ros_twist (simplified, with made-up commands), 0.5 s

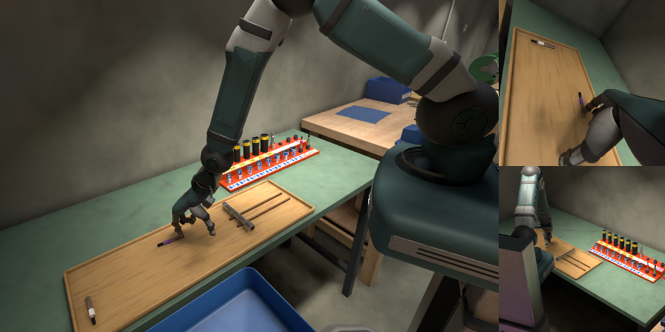R 546 164 53, -16 -5 -99, 94 28 -17, 55, tips 15 -1 124, 15 94 125, 6 44 74. Base. Camera 147 557 554, 44 -75 -49, -87 -49 -3

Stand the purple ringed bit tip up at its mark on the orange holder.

twist: {linear: {x: 0.000, y: 0.000, z: -0.027}, angular: {x: 0.00, y: 0.00, z: 0.00}}
gripper: {position: 0.054}
thumb: {thumb_x: 0.000, thumb_y: 0.000, thumb_z: 0.000}
index: {index_x: 0.000, index_y: 0.000, index_z: 0.000}
middle: {middle_x: 0.000, middle_y: 0.000, middle_z: 0.000}
cmd_vel: {linear: {x: 0.000, y: 0.000}, angular: {z: 0.000}}
